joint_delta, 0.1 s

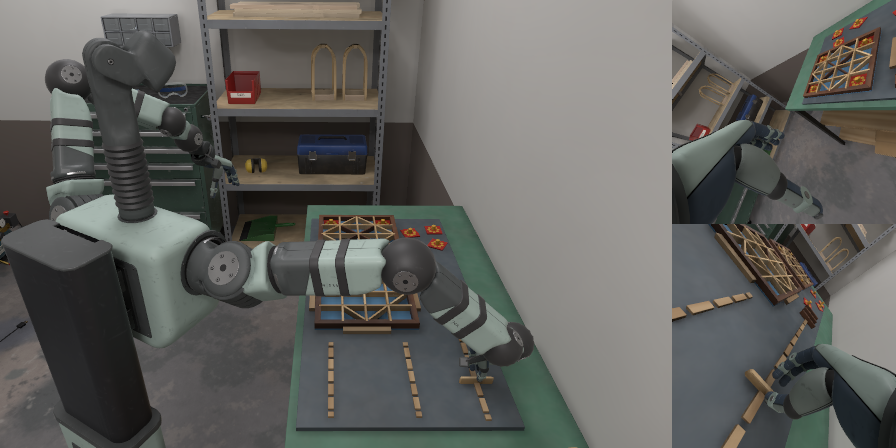R joints 134 65 -40 64 -48 -39 -69, 365 -604 46, 0 0 -100, 87 50 0, 17, tips 12 24 104, 20 54 105, 5 54 105, -8 34 55. L joints 161 24 27 124 35 -4 -6, 482 183 253, 0 0 -100, -100 0 0, 81, tips 13 10 103, 18 -89 104, 3 -89 105, -11 -90 102. Torso joints 710. Base. Camera -457 -706 834, 76 43 -48, 49 -87 1

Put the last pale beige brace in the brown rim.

R476506519498509511491500t500500500i500500500m500499500r500500500 B500500500
